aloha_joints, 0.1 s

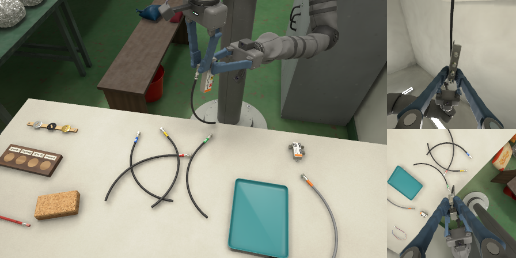R joints 93 9 -70 58 128 -138 -42, 663 -76 295, 8 -6 -99, -65 -76 0, 11. L joints 28 18 -43 104 -21 -11 54, 634 -50 272, 74 -62 27, 63 77 7, 16. Camera 1228 13 753, -61 -13 -78, -16 99 -4
[0.485, 0.313, -0.748, 1.813, -0.367, -0.193, 0.935, 0.13, 1.616, 0.163, -1.225, 1.004, 2.227, -2.411, -0.727, 0.09]

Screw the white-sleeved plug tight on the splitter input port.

[0.519, 0.347, -0.791, 1.812, -0.504, -0.212, 0.801, 0.00, 1.617, 0.162, -1.223, 1.004, 2.225, -2.409, -0.727, 0.06]
